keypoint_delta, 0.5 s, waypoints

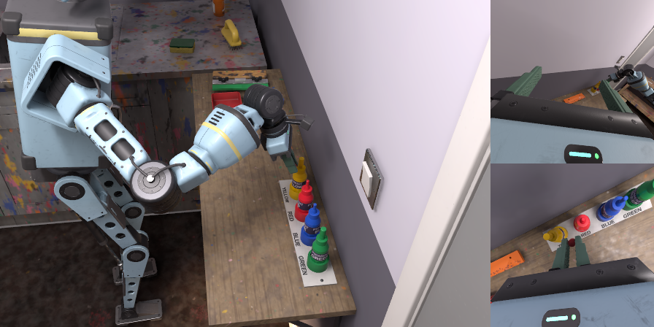R 122 837 906, 38 92 -4, -11 0 -99, 13. L -73 586 1530, 83 11 -55, -53 -13 -84, 110. Base. Camera 1898, 0 68 74, 100 0 0

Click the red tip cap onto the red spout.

R512490469498500486501500511 L500501499500500500501497500 B500500500
